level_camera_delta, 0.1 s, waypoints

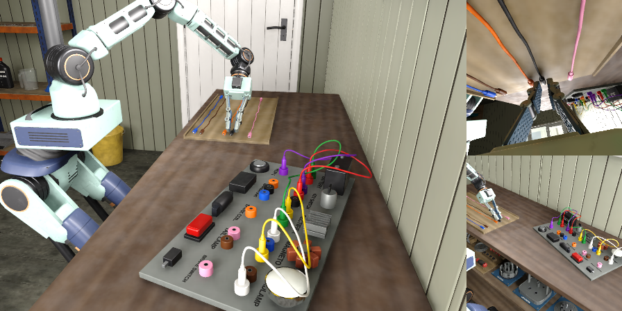R 0 408 1177, -12 68 -72, 99 1 -16, 15. Base. Camera 446, 0 40 91, 100 0 0

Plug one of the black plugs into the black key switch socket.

R500507500 B501499500
